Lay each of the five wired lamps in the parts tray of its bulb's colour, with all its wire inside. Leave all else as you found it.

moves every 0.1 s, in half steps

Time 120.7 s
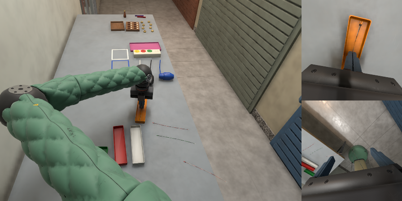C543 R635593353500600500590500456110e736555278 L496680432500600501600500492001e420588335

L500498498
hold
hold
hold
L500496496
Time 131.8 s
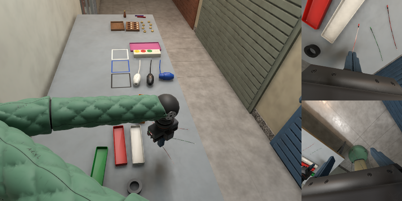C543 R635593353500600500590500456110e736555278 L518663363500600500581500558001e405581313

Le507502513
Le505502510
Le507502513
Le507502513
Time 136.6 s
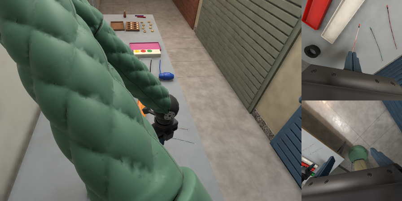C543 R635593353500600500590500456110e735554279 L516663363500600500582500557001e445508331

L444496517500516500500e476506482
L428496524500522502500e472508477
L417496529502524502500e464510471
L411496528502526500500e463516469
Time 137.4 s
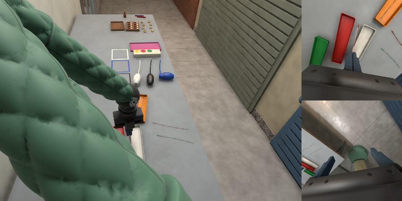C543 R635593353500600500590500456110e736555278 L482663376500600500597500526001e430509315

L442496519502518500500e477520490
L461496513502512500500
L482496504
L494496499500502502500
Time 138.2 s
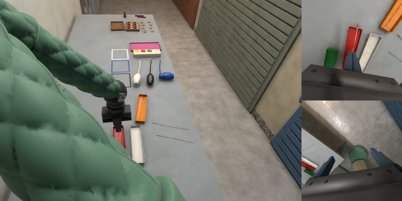C543 R635593353500600500590500456110e736555278 L472663379500600500599500517001e426510311

L500496498
hold
hold
hold
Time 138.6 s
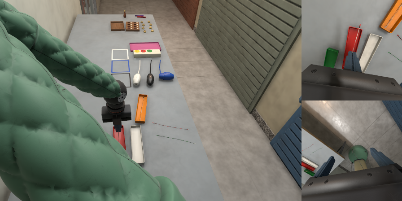C543 R635593353500600500590500456110e736555278 L472663379500600500599500517001e426510311

hold
hold
hold
hold
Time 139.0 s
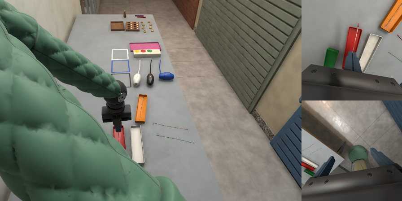C543 R635593353500600500590500455110e736555278 L472663379500600500599500517001e426510311

hold
hold
hold
hold
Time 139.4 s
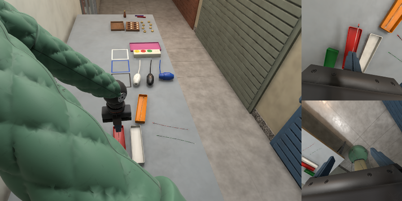C543 R635593353500600500590500456110e736555278 L472663379500600500599500517001e426510311

hold
hold
hold
hold
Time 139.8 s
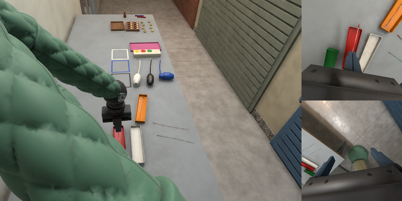C543 R635593353500600500590500456110e736555278 L472663379500600500599500517001e426510311

hold
L504506476500494500500
L508518461500490500500
L507530470
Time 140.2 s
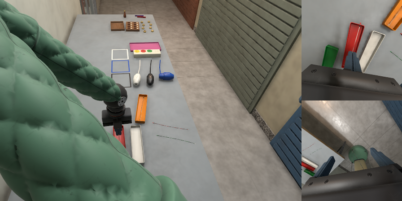C543 R635593353500600500590500456110e736555278 L473665375500600500598500520001e427510312

L503540488e497538534
L500548496e496548540
L500548498
L500540498
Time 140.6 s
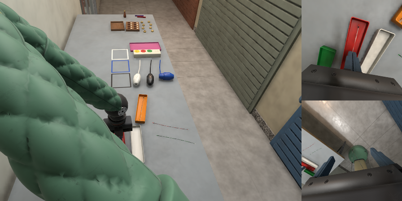C543 R635593353500600500590500456110e736555278 L473676374500600500598500521001e426517318

L500528498
L500516496
L500508496502500500511
hold
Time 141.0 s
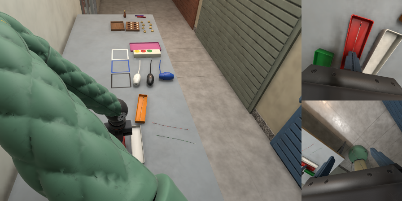C543 R635593352500600500590500456110e736555278 L473681374500600500598500521001e425521320

hold
hold
hold
hold
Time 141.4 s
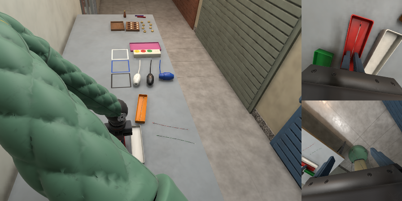C543 R635593353500600500590500456110e736555278 L473681374500600500598500521011e425521320

L502484498
L502470498
L500454496e507478491
L502440496500498500524e510468483
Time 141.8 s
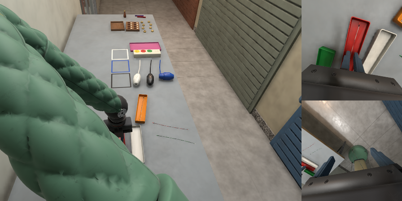C543 R635593353500600500590500456110e736555278 L473674374500600500598500521011e426517318

L512430499500492500500e510466481
L524434500500484500500e509474487
L538454505500478500500e513488507
L548482506498474500500e517506530
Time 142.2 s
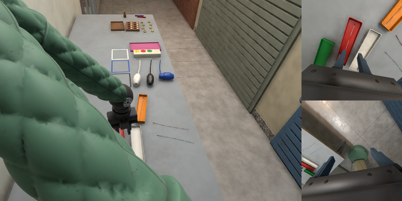C543 R635593352500600500590500455110e736555278 L480663375500600500594500534035e430508314

L557494509500468500500
L563496510500466500500
L564496508500466500500
L564496506500466500500e534510551
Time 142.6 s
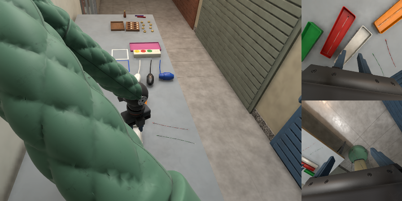C543 R635593353500600500590500456110e736555279 L493663378499600500582501557035e436508321

L564496506500466498500e539508554
L566496508502464498500e542508552
L563496510502464500500e544510552
L563498510500466500500e550508553
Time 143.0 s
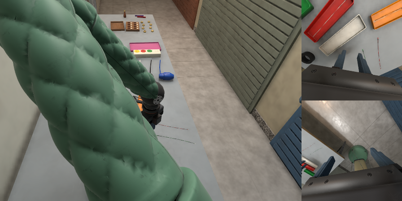C543 R635593353500600500590500456110e736555278 L507663380499600500564500577035e446507331

L561496509500466498500e554506551
L564496508500466498500
L564496506500466500500e546514546
L564498506500466500500e524532542
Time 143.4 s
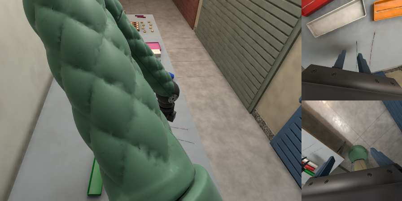C543 R635593353500600500590500456110e736554278 L521663382499600500542501591035e457506339

L558496507500468500500e519532538
L550496506500472498500e517530534
L542496504502478498500e509530529
L530498503502486500500e504530524
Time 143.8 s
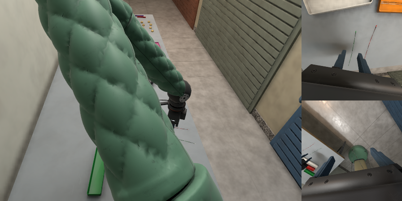C543 R635593353500600500590500456110e736554279 L531663384500600500523500597035e459510344

L516496499500492500500e504522518
hold
hold
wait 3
L498496498
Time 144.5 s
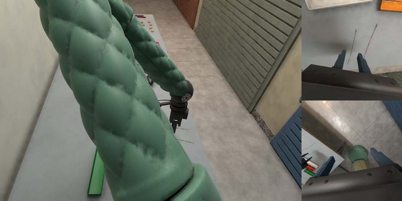C543 R635593353500600500590500455110e736554278 L532663384500600500521500598035e459512345

hold
hold
hold
L510520497500500500479
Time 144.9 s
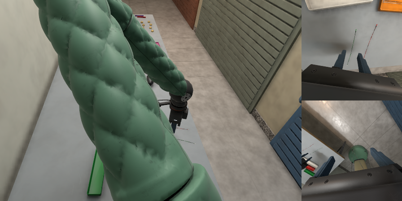C543 R635593353500600500590500456110e736554279 L532663385500600500521500598035e459512345

L520546498
L524560498e541548556
L522562496e518568552
L512556497e506566541
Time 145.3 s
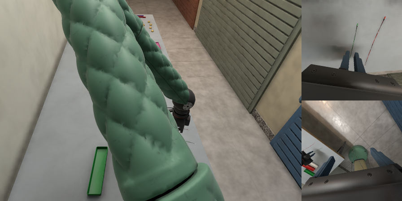C543 R635593353500600500590500456110e735554279 L537675385500600499521501598014e464520354

L502544496502498498494
L500526496
L500512496
hold
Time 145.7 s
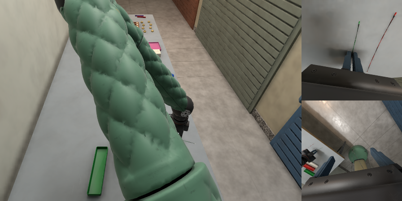C543 R635593352500600500590500456110e736554278 L537683384500600500520500598007e465526358

hold
hold
hold
L502500498500500500497
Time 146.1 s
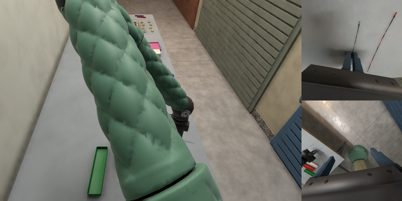C543 R635593353500600500590500456110e736555279 L537683384500600500520500598007e466526358

hold
hold
hold
L500498498500500500504
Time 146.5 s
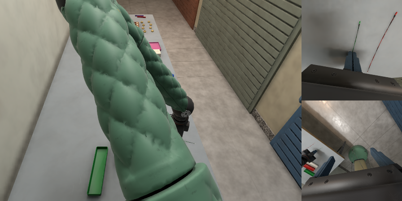C543 R635593353500600500590500456110e736555278 L537683384500600500520500598001e466526358

hold
hold
hold
hold
L500486496
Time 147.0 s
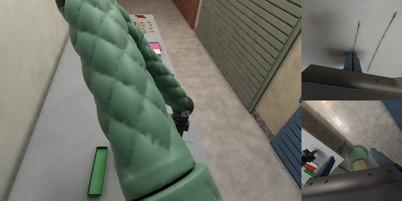C543 R635593353500600500590500456110e736554278 L537683384500600500520500598001e465526358

L500472496
L500454498
L498438496
L489432491500508500500
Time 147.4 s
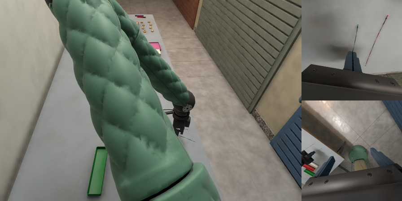C543 R635593353500600500590500456110e736554278 L537674384500600500520500598001e461521353

L473434486500516502500e461478462
L456450478500524502500e451488460
L442468473500530500500e442500457
L431484468500532500500
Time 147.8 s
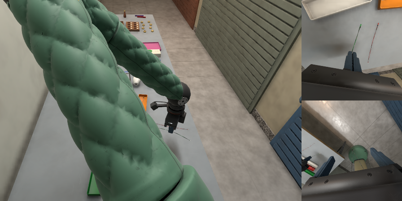C543 R635593352500600500590500456110e736555279 L528663380500600500537500593001e448517341

L425494467500534502500
L421496463500536502500e446508453
L423496465500536502500e456500454
L423496463500536502500e464492455
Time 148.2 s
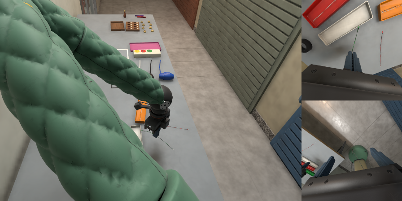C543 R635593353500600500590500456110e736555278 L511663373500600500561500580001e434517327

L423496463500536502500e474484456
L421496465500538502500e480480456
L421498465500538502500e486478459
L421496465500536500500e488478459
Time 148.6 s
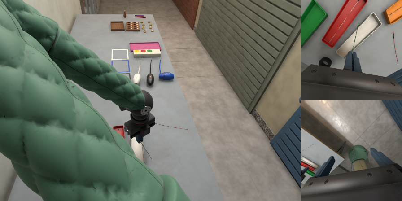C543 R635593352500600500590500456110e736555278 L494663366500600500580500559001e429511315

L421496463500536500500e489478461
L425496463500536502500
L423496463500536502500
L421496463500536502500
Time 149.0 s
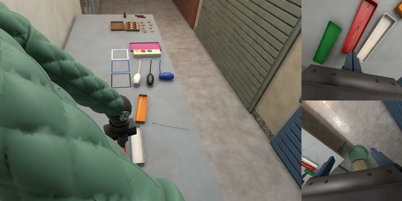C543 R635593353500600500590500456110e736555278 L476663358500600500594500535001e427504304

L425496465500536502500
L429498468500534500500
L436498470500530500500e491496471
L450496476500524502500e496498482
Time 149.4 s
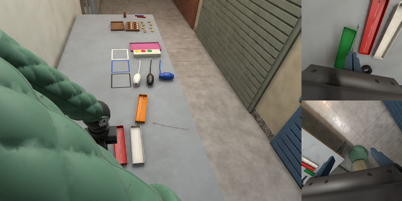C543 R635593352500600500590500456110e736555278 L460663351500600500599500510001e425500294

L467496483500516502500e495502492
L483496490500508500500
hold
hold
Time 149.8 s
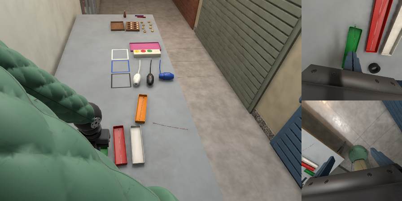C543 R635593353500600500590500456110e736555278 L456663349500600500600500503001e424499291

hold
hold
hold
L502496496
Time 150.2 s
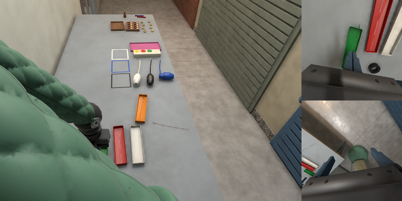C543 R635593353500600500590500456110e736555278 L456663349500600500600500503001e424499291

hold
hold
hold
hold
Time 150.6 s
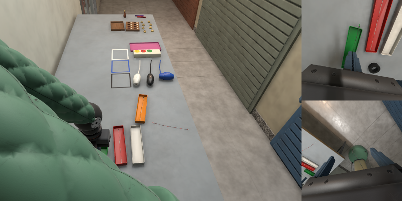C543 R635593353500600500590500456110e736555278 L456663349500600500600500503001e424499291

hold
hold
hold
hold
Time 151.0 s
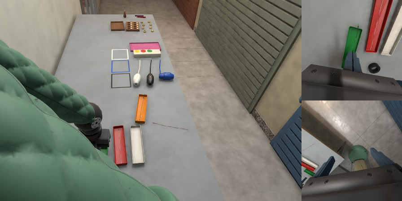C543 R635593353500600500590500456110e736555278 L456663349500600500600500503001e425499291

hold
hold
hold
L502508478500498500500
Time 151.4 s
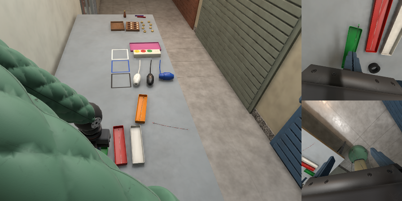C543 R635593353500600500590500456110e736555278 L456663349500600500600500503001e425499291

L501520462500496500500
L500532472
L501540490
L500548496
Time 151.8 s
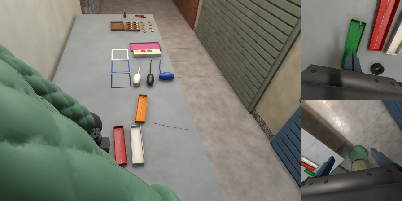C543 R635593352500600500590500455110e736555278 L456670344500600500600500505001e424502295

L500548498
L500540498
L500530496
L502518496
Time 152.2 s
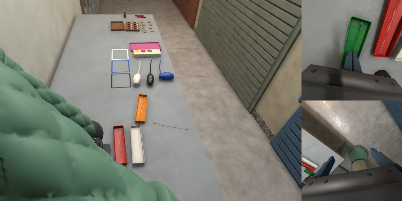C543 R635593353500600500590500456110e736555278 L456680344500600500600500505001e421510301

L502508496502500502511
hold
hold
hold
hold
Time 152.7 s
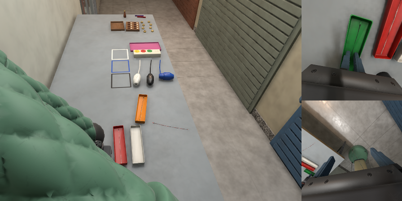C543 R635593353500600500590500456110e736555278 L456681344499600500600501505012e420512302

hold
hold
L500486498
L500472498
L502454496
